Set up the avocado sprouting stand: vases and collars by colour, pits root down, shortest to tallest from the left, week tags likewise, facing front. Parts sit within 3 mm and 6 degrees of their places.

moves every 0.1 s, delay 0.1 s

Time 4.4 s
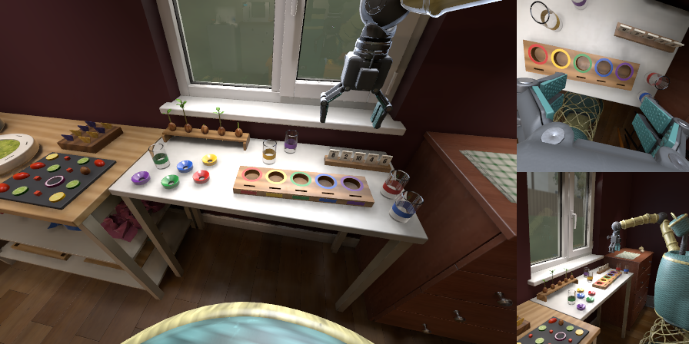C542 R556559363500600501597500477112e624477267

hold
R504502499
R511505499
R522511498
R533518498e522513492
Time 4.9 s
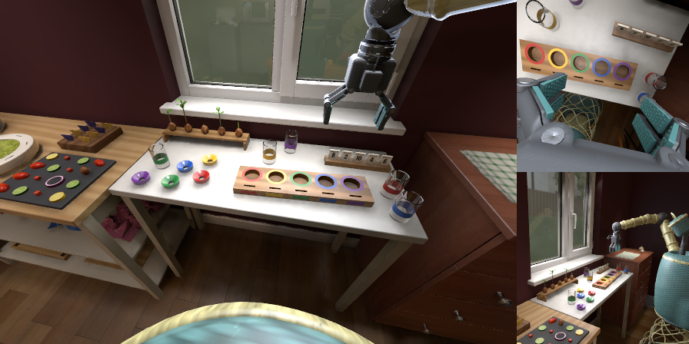C542 R560561363500600501597500477112e625478266

R541523498e527517491
R545526497500500500463e528519490
R545527497e527519489
R545527497e526519489
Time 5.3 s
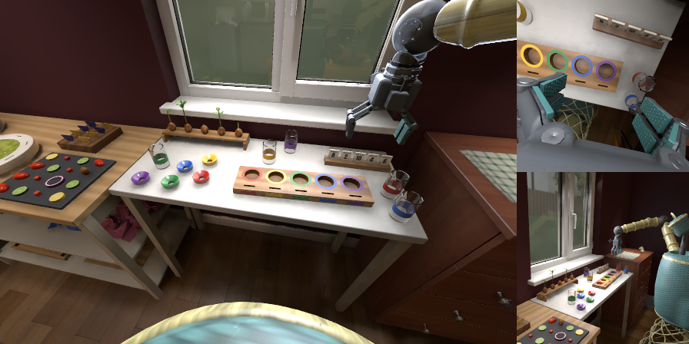C542 R580573362500600500597501477100e639487261

R546527497e524519489
R545527497e523520489
R542528498e521520491
R538530498e519520493
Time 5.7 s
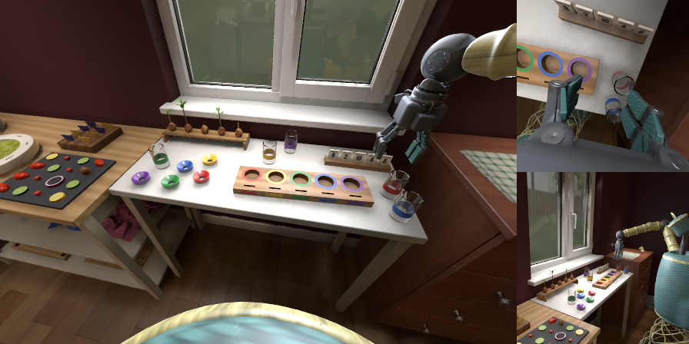C542 R598583361499600500597501477075e648494257

R528528499e514516497
R516523499e508510501
R505514499e503505503
R500506500
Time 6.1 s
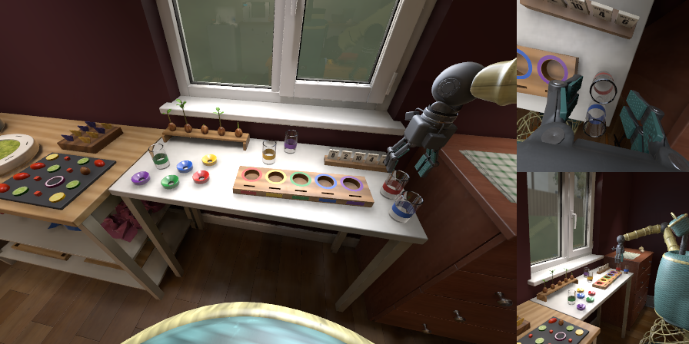C542 R608595360500600500597500477075e654501255

hold
hold
hold
R499499500499500500500
R499501500
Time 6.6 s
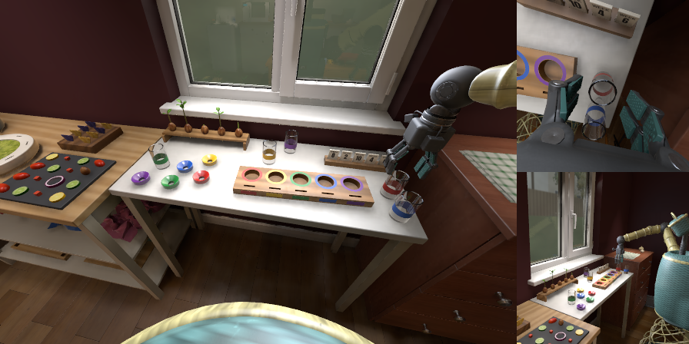C542 R608595360500600500597500477075e654502255

R500508501
R500515501
R500519501
R499518500
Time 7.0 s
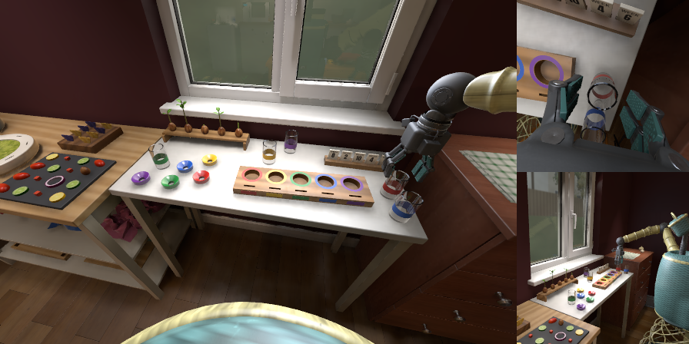C542 R608600360500600500597500477075e654502257

R499513500e502506504
R500507500
hold
hold
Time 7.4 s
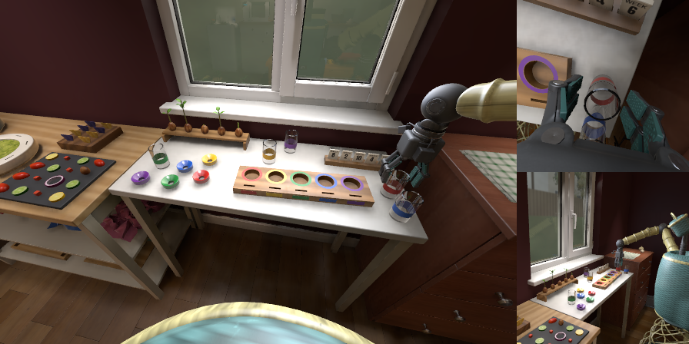C542 R608605360500600500597500477075e655504259

R499499500500500500471
R499500500
hold
hold
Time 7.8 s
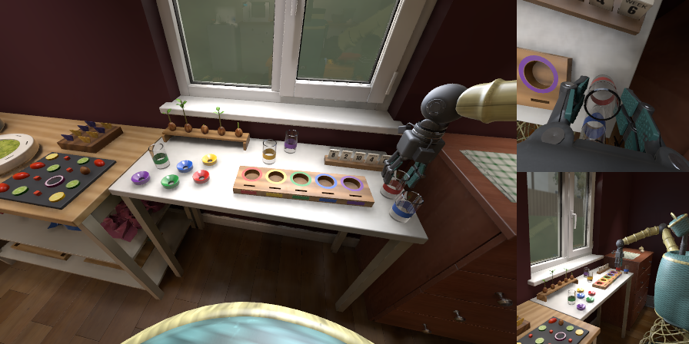C542 R608605361500600500597500477050e655504259

hold
hold
R500500500500500500493
R500500500500500500504
hold
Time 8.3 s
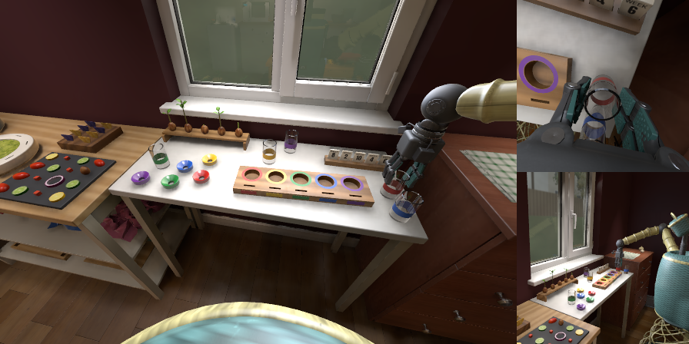C542 R608605360500600500597500477050e655504259

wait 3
R497491500
R494481501
R482475503e491488501
R469474504e486485508
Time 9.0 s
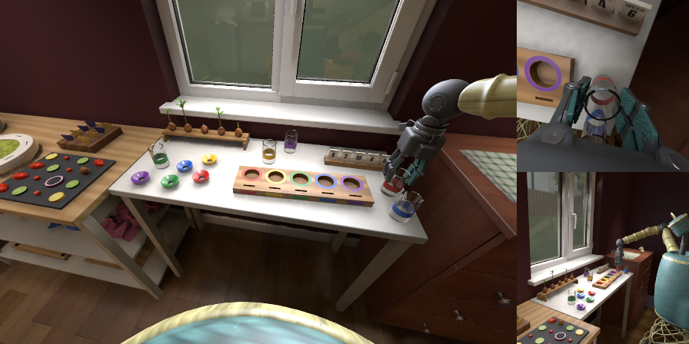C542 R606600361500600500597500477050e653501259

R458479506e479482515
R451485507e475482521
R447490507e473484524
R446492508e472485525
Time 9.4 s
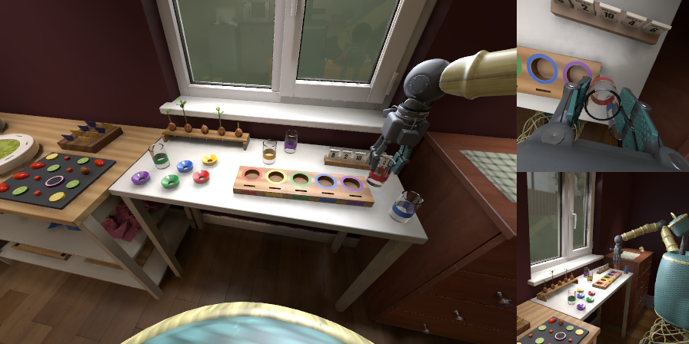C542 R588592363500600499597499477050e642493267

R446494508e470486525
R446495507e469487525
R447497507e469489525
R447497508e468490526
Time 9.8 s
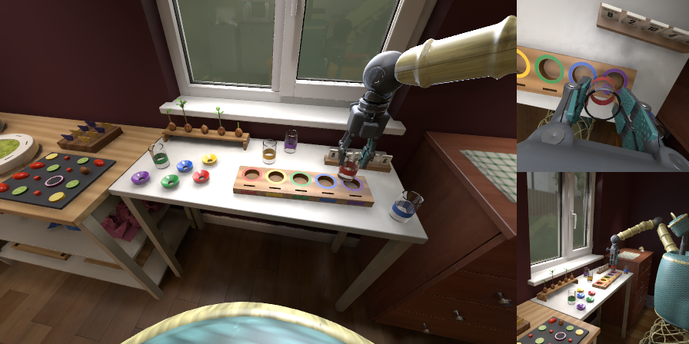C542 R564589367500600499597500477050e628487278

R446498508e466492526
R446498508e465493525
R446499508e464494524
R447499508e463495523
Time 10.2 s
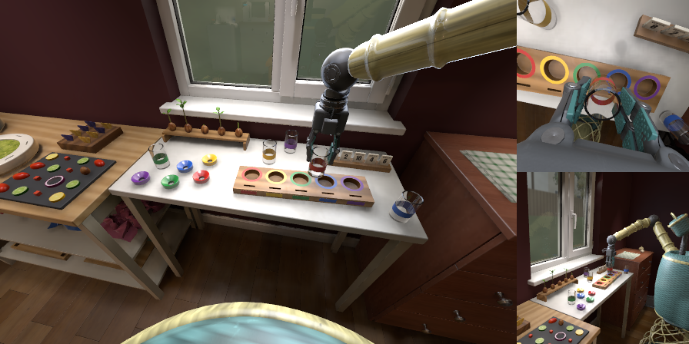C542 R541589370500600499597500477050e612484290

R447499507e462496523
R446499508e462498522
R446500508e461500522
R447502508e461501521
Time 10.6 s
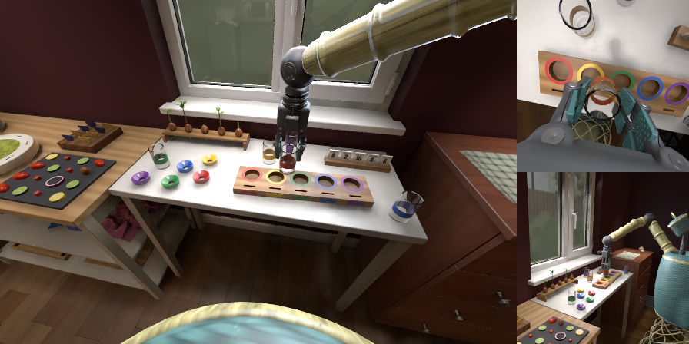C542 R520589373500600499597500477050e599482298

R451505507e462503519
R456509506e465505518
R469512505e475506514
R483513503e486505510
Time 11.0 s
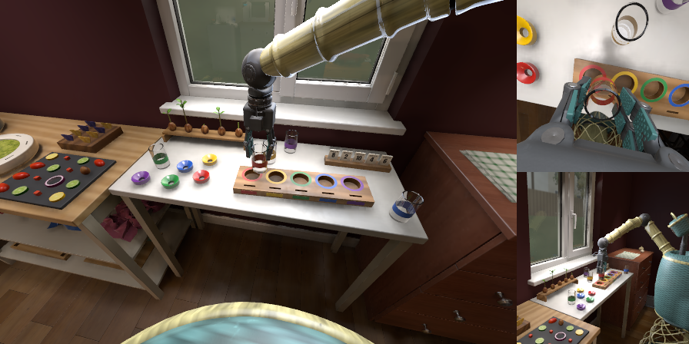C542 R499591376500600499597500477050e582484306

R494508501
R499502500
hold
hold
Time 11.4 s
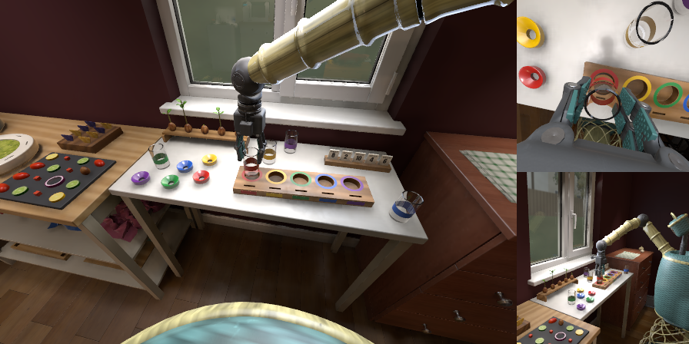C542 R494595377500600499597500477050e578485309

hold
R501501500
R501504501
R501505501
R501505501
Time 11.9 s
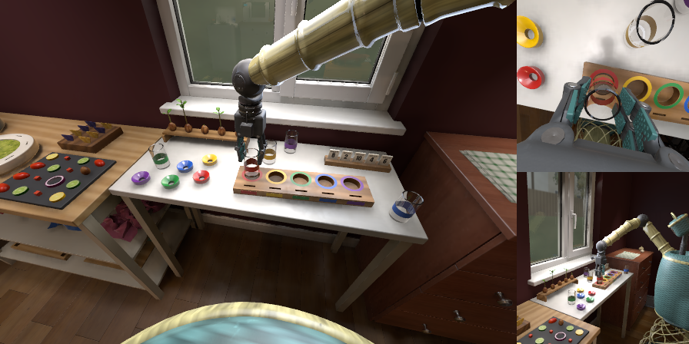C542 R495596378500600499597500477050e578485309

R501505500
R500505500
R500505500
R500505500
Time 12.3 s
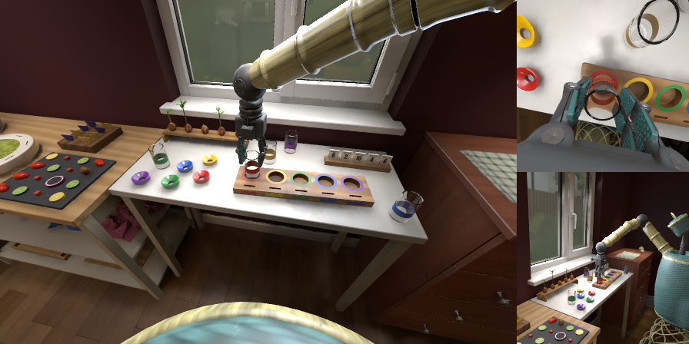C542 R495598378500600499597500477050e578486310

R500506500
R500505500
R499505500
R500505500
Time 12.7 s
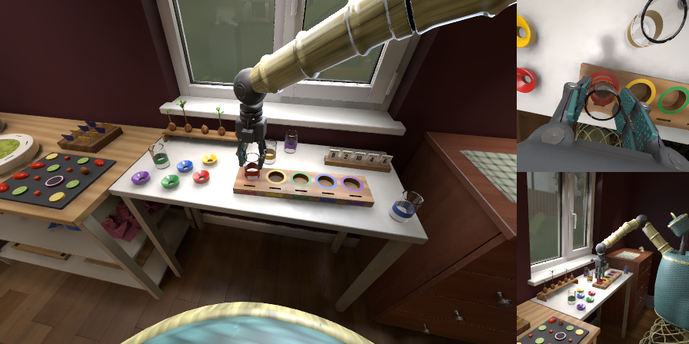C542 R495601378500600499597500477050e577487311

R500505500
R500505500e502504503
R500504500
R500500500
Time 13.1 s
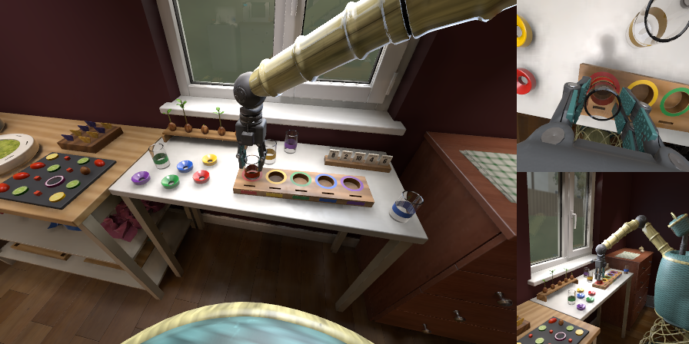C542 R495603378500600499597500477050e577488312

hold
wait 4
R500500500500500500517
hold
hold
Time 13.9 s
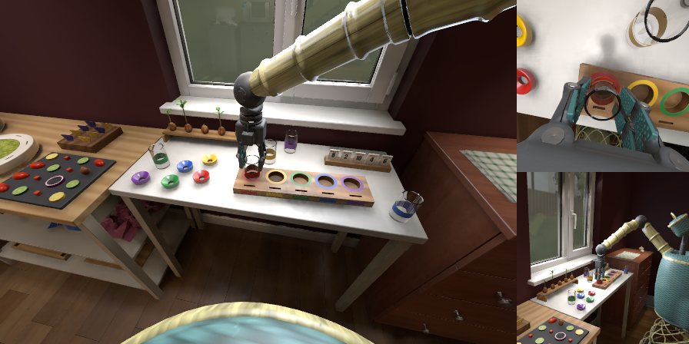C542 R495603378500600499597500477054e577488312

hold
hold
R500493500
R500484500
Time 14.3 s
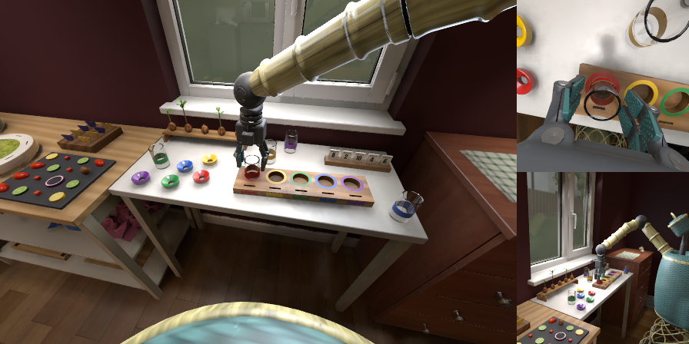C542 R495602378500600499597500477068e578488312

R502476504
R504472511
R510476522
R516482532500500500507e508508506
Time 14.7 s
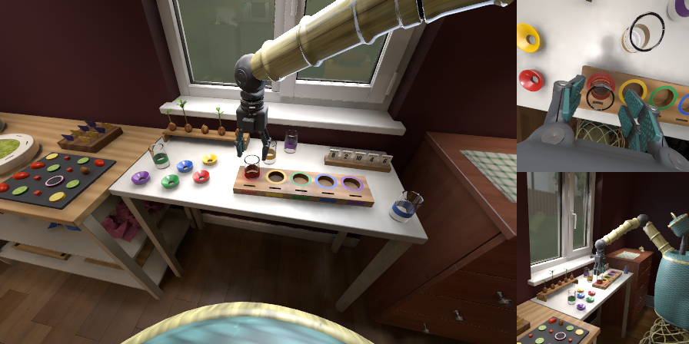C542 R496592381500600500597500477068e578485309

R522492538e509514511
R526499540e508516514
R523506536e506517514
R519512531e503517514
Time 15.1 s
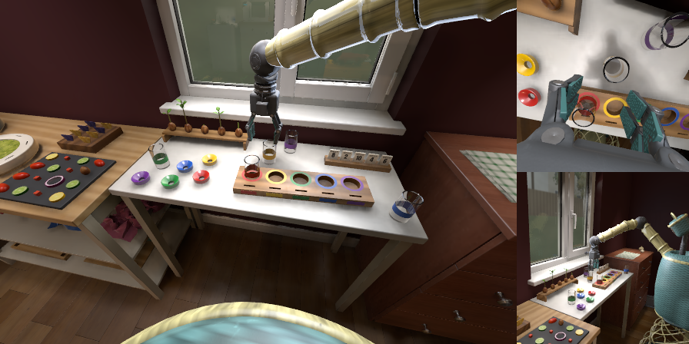C542 R507590399499600499597500477075e583492315

R512517520501500499500e501514511
R506517510
R501512503
hold
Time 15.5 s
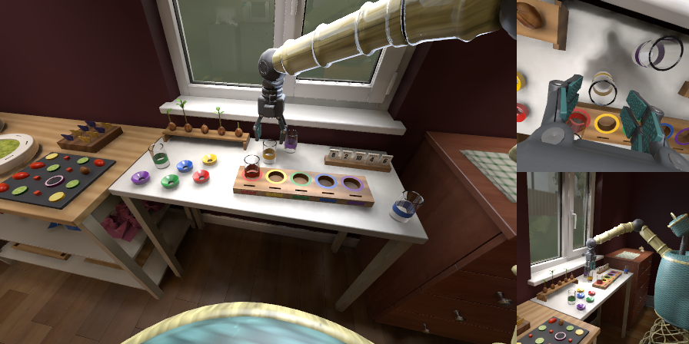C542 R511596405500600499597500477075e583497318

hold
hold
hold
R500506500
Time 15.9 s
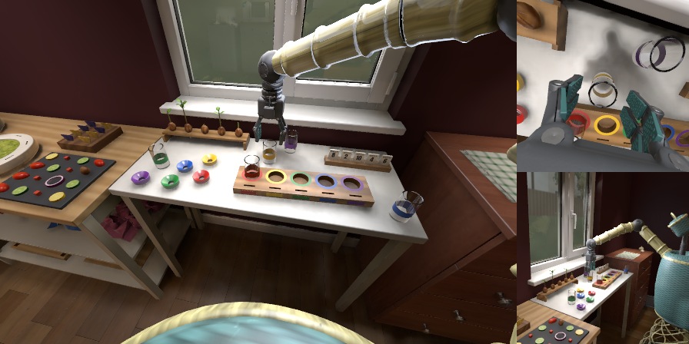C542 R511596405500600500597500477075e583497319

R501513499
R500517499
R500517500
R500512500
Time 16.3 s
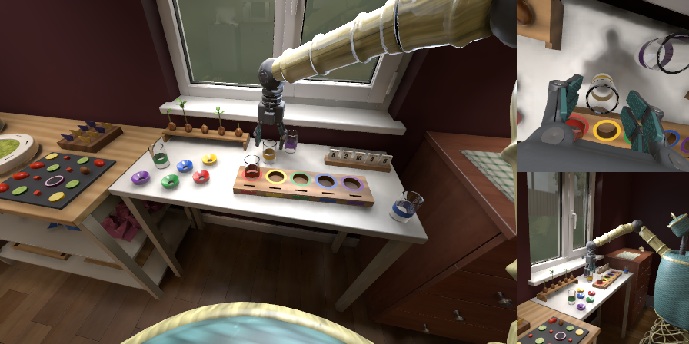C542 R511602405500600500597500477075e582498320

R500507500
hold
hold
R500499500500500500471
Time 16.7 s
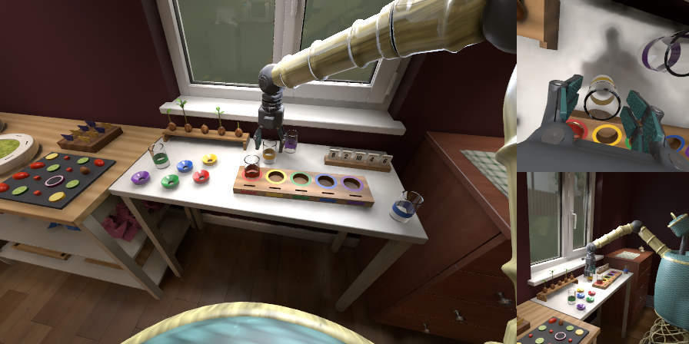C542 R511605405500600500597500477075e582499321

hold
R500500500
hold
hold
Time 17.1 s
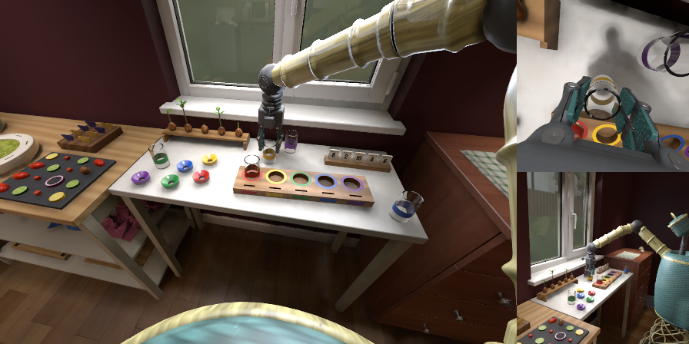C542 R511605405500600500597500477050e582499321

R499501499500500500493
R499501499500500500504e503502501
hold
R500501500
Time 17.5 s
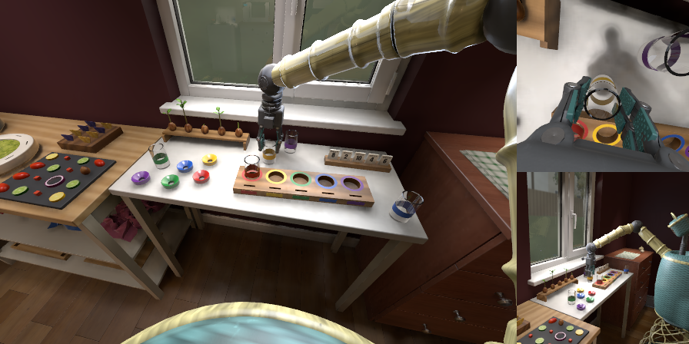C542 R511605405500600500597500477050e583500321

hold
hold
R500491498
R501482494
R503475481
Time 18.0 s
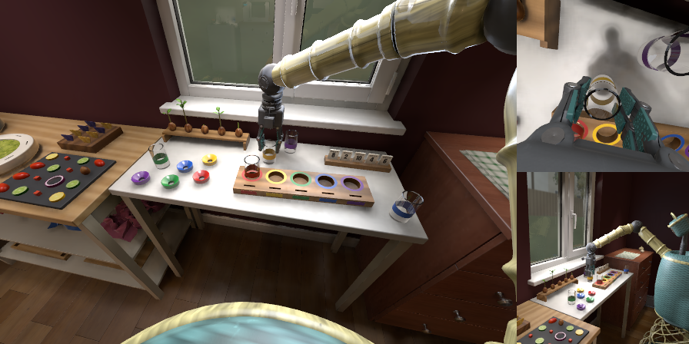C542 R511602404500600500597500477050e583498319

R506474468e516478476
R507478458e520476471
R508484452e520476470
R507493454e517480473
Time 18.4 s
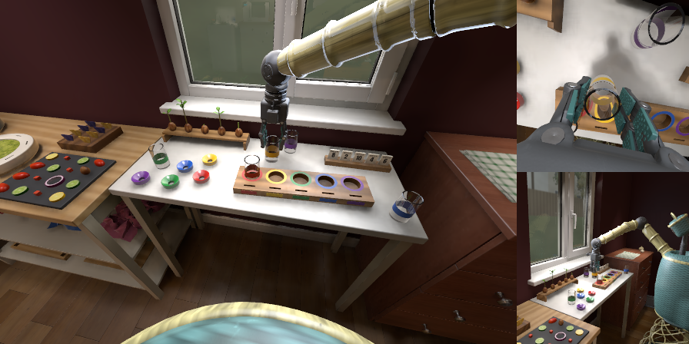C542 R513594392500600501597500477050e588490311

R505501461e513486480
R504510475e507495491
R502514487e503500499
R500510495
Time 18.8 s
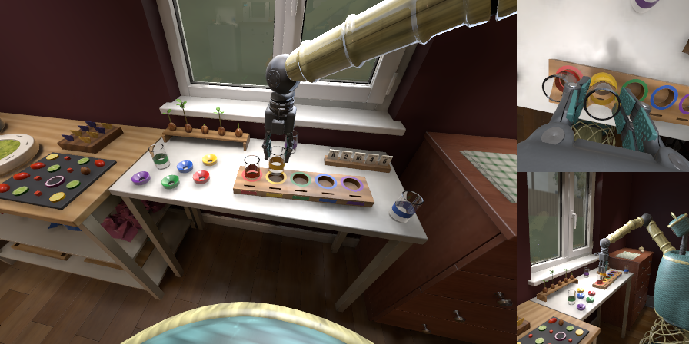C542 R516594376500600500597500477050e594484302

hold
hold
R500500500
hold
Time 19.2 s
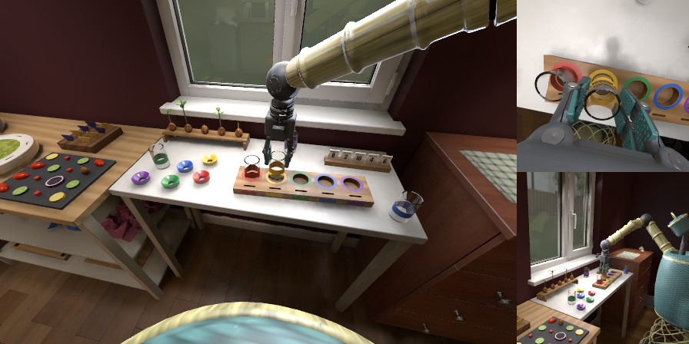C542 R516596375500600500597500477050e594484302

R500502500
R500503500
R499505500
R499505500
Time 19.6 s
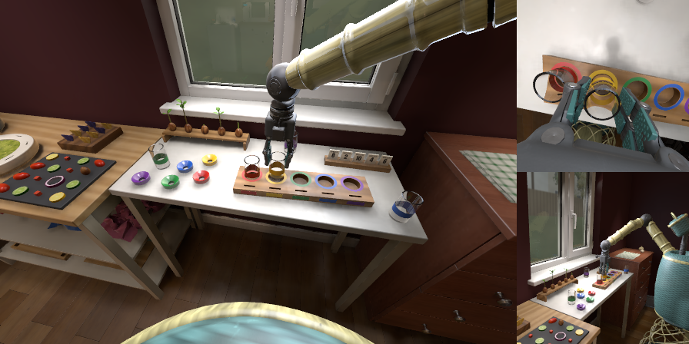C542 R516598375500600500597500477050e594485303

R500505500
R500505500
R500505500
R499505500
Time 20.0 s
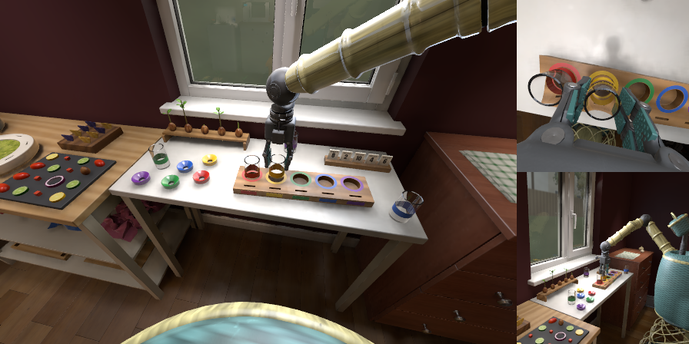C542 R516600375500600500597500477050e593485304

R499505499
R500505499
R500505500
R500505500
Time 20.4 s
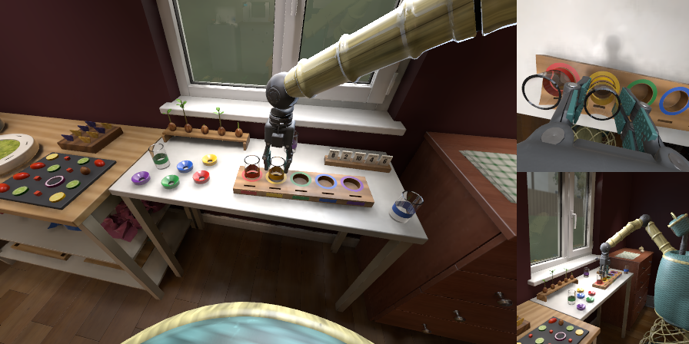C542 R516603375500600500597500477050e593486305

R500499500
hold
hold
hold
